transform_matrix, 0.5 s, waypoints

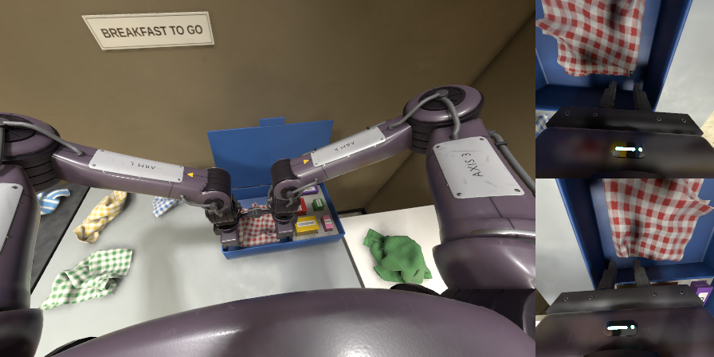R 364 -88 63, 0 0 -100, 100 0 0, 30. L 362 70 62, 0 -1 -100, -100 -1 0, 30. Base. Head -8 52. Camera 131 -11 671, 61 -9 -79, -14 -99 0
right matrix: -0.005 1.000 -0.002 0.364 1.000 0.005 0.000 -0.088 0.000 -0.002 -1.000 0.063; gripper: 0.030
left matrix: 0.010 -1.000 0.004 0.362 -1.000 -0.010 -0.008 0.070 0.009 -0.004 -1.000 0.062; gripper: 0.030
base: 0.000 0.000 0.000
head: -0.139 0.906

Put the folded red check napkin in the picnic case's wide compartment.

right matrix: -0.004 1.000 -0.003 0.369 1.000 0.004 -0.002 -0.109 -0.002 -0.003 -1.000 0.162
left matrix: 0.011 -1.000 0.003 0.365 -1.000 -0.011 -0.008 0.121 0.008 -0.003 -1.000 0.162
